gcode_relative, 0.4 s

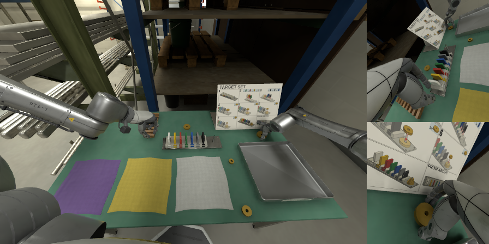R 739 -404 16, 1 0 -100, 93 -37 1, 64, tips 12 10 134, 25 89 136, 6 91 135, -11 43 71. L 470 226 202, 0 -1 -100, -83 56 0, 7, tips 16 -34 134, 17 -68 135, 7 -47 80, -11 -43 71. Base. Head 10 44. Camera 135 14 635, 71 13 -70, 18 -98 0

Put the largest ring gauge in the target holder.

T1 G91 G1 X0.5 Y-0.6 Z0.4 A0.0 B0.0 C0.0 S40.3
T1 M100 (thumb) 0.7 3.6 0.0
T1 M100 (index) 0.0 -6.6 0.0
T1 M100 (middle) 0.0 -4.7 0.0
T2 G91 G1 X0.0 Y0.0 Z0.0 A0.0 B0.0 C0.0 S6.5
